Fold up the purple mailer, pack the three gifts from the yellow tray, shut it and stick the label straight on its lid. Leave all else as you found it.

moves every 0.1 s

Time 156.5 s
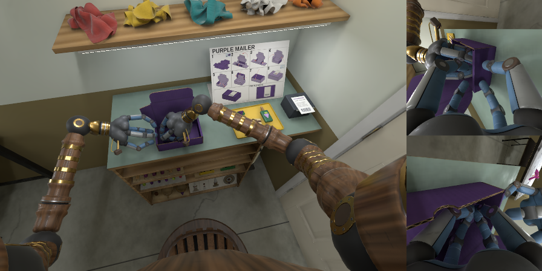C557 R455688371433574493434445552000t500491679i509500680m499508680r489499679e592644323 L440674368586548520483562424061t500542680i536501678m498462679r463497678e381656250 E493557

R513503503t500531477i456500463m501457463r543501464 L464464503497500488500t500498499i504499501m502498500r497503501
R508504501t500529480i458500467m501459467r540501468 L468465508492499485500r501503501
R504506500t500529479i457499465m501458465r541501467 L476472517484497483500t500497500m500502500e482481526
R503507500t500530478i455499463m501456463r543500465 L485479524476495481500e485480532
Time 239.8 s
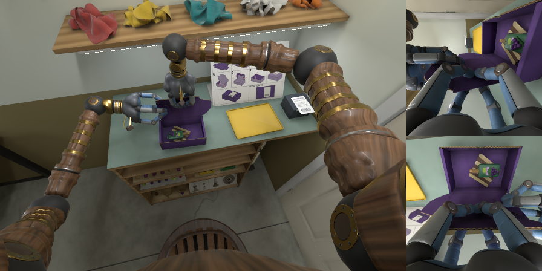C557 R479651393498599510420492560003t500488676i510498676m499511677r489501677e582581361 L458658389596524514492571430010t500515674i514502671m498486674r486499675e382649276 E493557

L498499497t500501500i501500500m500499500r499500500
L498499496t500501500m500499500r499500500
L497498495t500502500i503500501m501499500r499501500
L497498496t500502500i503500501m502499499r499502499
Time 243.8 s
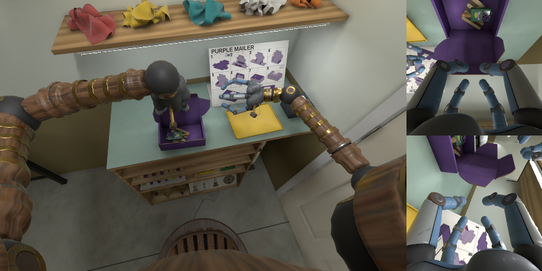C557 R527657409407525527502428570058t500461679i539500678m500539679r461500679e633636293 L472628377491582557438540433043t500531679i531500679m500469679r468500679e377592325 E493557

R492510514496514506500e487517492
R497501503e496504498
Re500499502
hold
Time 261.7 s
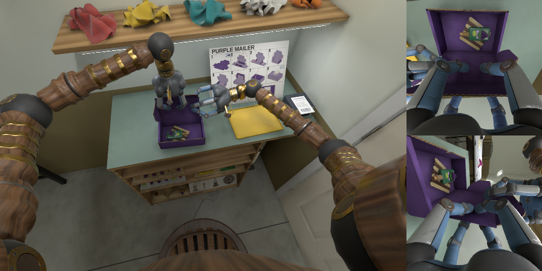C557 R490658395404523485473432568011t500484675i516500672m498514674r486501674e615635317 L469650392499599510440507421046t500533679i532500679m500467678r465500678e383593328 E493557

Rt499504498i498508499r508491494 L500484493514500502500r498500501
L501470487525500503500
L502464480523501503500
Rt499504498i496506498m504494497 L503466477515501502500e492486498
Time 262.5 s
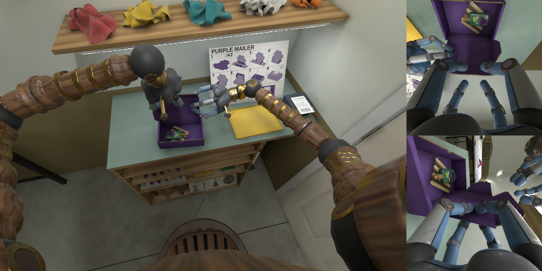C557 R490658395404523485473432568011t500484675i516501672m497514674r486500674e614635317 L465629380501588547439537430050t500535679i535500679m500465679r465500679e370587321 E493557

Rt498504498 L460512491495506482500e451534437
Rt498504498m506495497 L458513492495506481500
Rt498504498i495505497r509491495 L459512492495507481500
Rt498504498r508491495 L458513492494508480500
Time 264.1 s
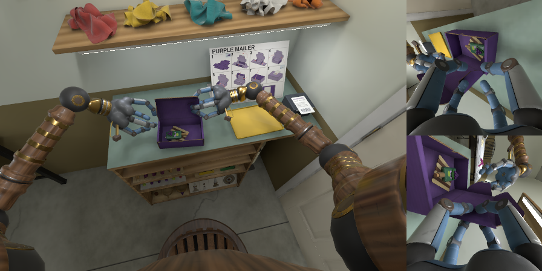C557 R491658393403523489475423558012t500483675i516502672m497515674r486500675e616637315 L444659372564573524456561434050t500535679i535500679m500465679r465500679e356630263 E493557

R503505482522500503500t497508496i488503492m507490494r513491492e503517474 L508507483
R503506483523500503500t497509495i486503490m507488492r515490490e500519472 L503509484
R503508484523500503500t497509495i485503490e497521471 L502510485
R503509485522500503500t497508495m508488492e495520472 L502511487
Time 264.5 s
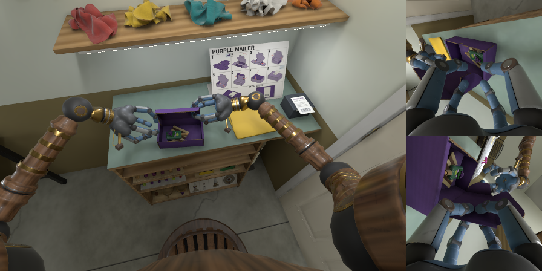C557 R491660387402522497478407529010t500485674i516501671m498515674r486501674e617646303 L446663366564573525456561434049t500535679i535500679m500466679r465500679e357634257 E493557

R504510487521500503500t497508495r515489490e494519474 L503513488
R503509490516500502500t497508495m508487492 L503510490
R502506495508499501500t497508496 L502505495
Rt497508496 L494507494t500505500i506500500m499493501r495500500
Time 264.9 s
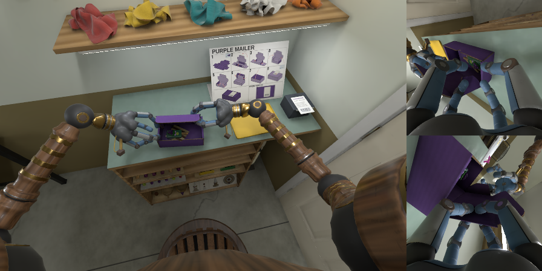C557 R492662384402519501481402510010t500485674i515501671m498515674r486501674e615652294 L446667363564572525456561434049t500535679i535500679m500466678r465500679e358636253 E493557

Rt497508495r515488489 L480520486t500511500i511500500m499486501r489500500e498501477
Rt497507495 L475513482t500513500i513500500m500485500r487500500
Rt497507495i487505490r515487489 L483480488500500501500m500491500
Rt497507495 L500456499500499505500
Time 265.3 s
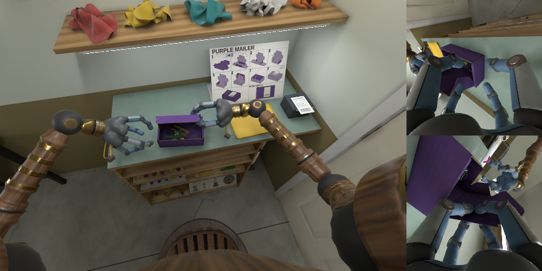C557 R492663384402519500481402510010t500485674i515500671m498515674r486501674e615652294 L438665358563573525456561434077t500548679i547500679m500451679r452500679e356635244 E493557

Rt497507496 L520454510500497512500
Rt497507496r515487490 L534461516500496516500
Rt497507496r515486490 L538467517500496516500
Rt497507496i486506491 L537470516501496515500m502496501e502465573
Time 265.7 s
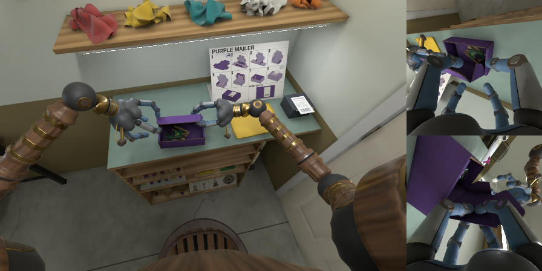C557 R492663384402519500481402510010t500485674i515500670m498515674r486501674e615651294 L450649364544586528447549431076t500549679i548500679m499453679r451500679e351623268 E493557

Rt497507496 L535471516502496515500e509462574
Rt497507496 L534471515502496515500e517461574
Rt497507496 L534472515501496514500e526460574
Rt497507496i486507491 L534472516501496514500i499497499
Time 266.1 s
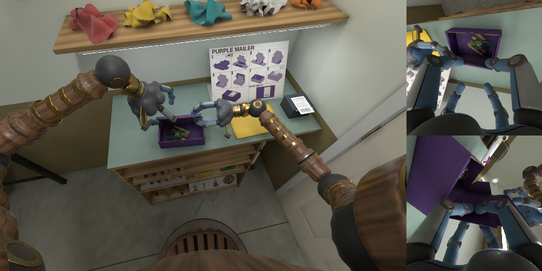C557 R492662384402519500481402510010t500485674i515500670m498515674r486501674e615651294 L464638371522593531442538428079t500549679i549502679m500451679r451500679e358605300 E493557

Rt497507496 L534472517502496515500i499496499
Rt497507496i486507490m508486491 L534471516501496516500
Rt497507496 L535471516501496516500i501500500
Rt497507496 L530484512501497512500e543462541
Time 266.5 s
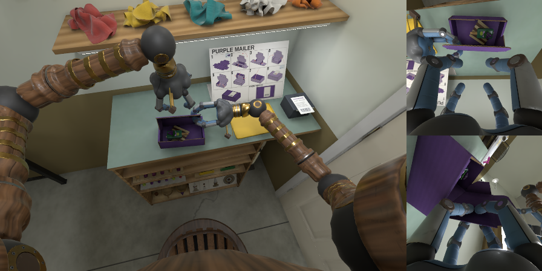C557 R492663383402519500481402510010t500485674i515500670m498515674r486501674e614651293 L478626378498594533439525425078t500549679i548499678m500451679r451500679e379586328 E493557

Rt497507496 L520505505e522473520
R499501499t497507496i486508490 L511520501501499501500e508490507
Rt497507496 L508525500e507505503
Rt497507496 L506520500
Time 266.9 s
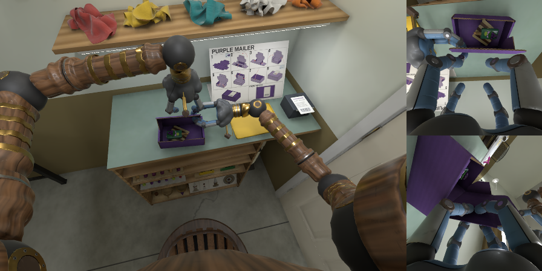C557 R492663383402519500481402510010t500485674i515500670m498515674r486501674e615651293 L484634380495594534439524424078t500549679i549500678m500451679r451500679e386580334 E493557

Rt497507496 L503510499
Rt497507496
Rt497507496
Rt497507496
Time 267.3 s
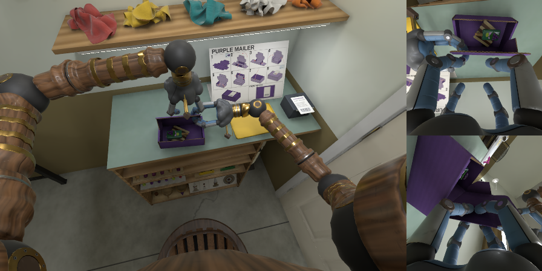C557 R492663383402519500481402510010t500485674i515500670m498515674r486501674e614651293 L484635380495594534439524424078t500549679i549500678m500451679r451500679e387581334 E493557

Rt497507496 L498503496500502500500
Rt497507496i486509490 L497509489500505500500
Rt497507496 L497514485
Rt497507496 L498517484501502500500
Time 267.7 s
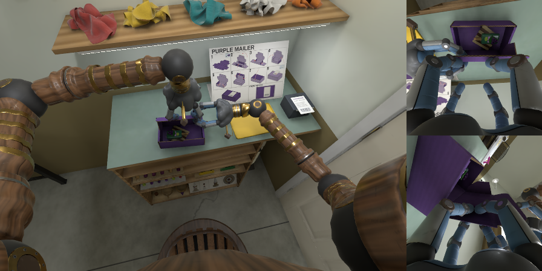C557 R492663383402519500481402510010t500485674i515500670m498515674r486501674e614651293 L483640375497594534436524427077t500548678i549499678m500451679r451500679e384584332 E493557

Rt497507496 L500519487502501500500
R499501500500501500500t497507496 L501521490503500500500i500501501e498510496
Rt497507496 L500522495504500500500t500502501
Rt497507496r515486489 L499522501504500500500t500503501
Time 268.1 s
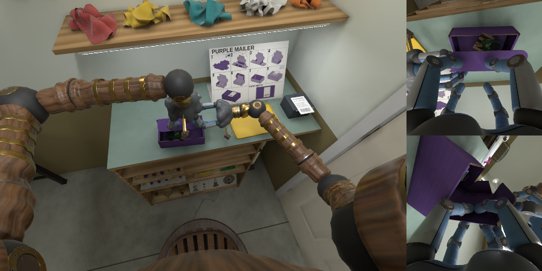C557 R492664383402519500481402510009t500484675i516498670m499513673r486501674e614652293 L484649372497592539435527429077t500547678i548500679m500451679r451500679e383589330 E493557

Rt497507495m506488492 L498522506504500500500
R500498499t497508495i486512490 L497520511504500500500t500503501
Rt497508495i487514491m505490493r516486489 L497518512504500501500i503500502
Rt500511493i492505496m501488491r518500488 L497513510t500501501i503497503
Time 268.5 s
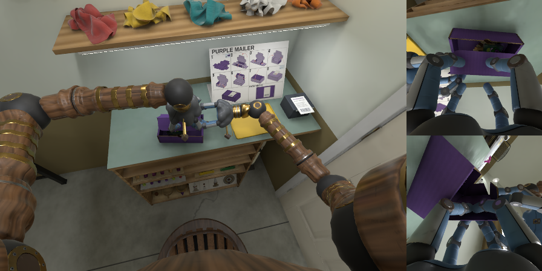C557 R493665384402519501482402508008t500483675i513494670m499511672r485500675e614652293 L484655375498591542434530431076t500550679i546505676m498454678r451500679e383593329 E493557

Lt500499500
Li504495504m503496502
Li505494504m504496501
Li506493504m504495501
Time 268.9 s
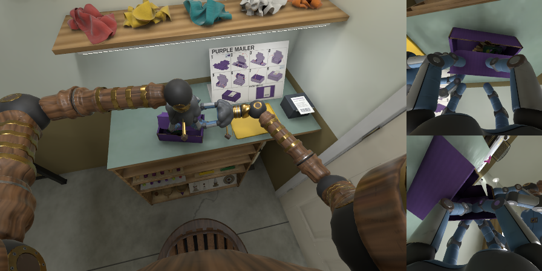C557 R493664384402519501482402509007t500483675i512492670m498510671r486501674e614652292 L483655376498591542434530431076t500549679i546506677m498453678r451500679e382593328 E493557

Li506492504m505495501
Li507491504
Li507490504m505495502
Li507490504m506495502
Li508489504m506495502
Li508488504m506495501
Li508487504
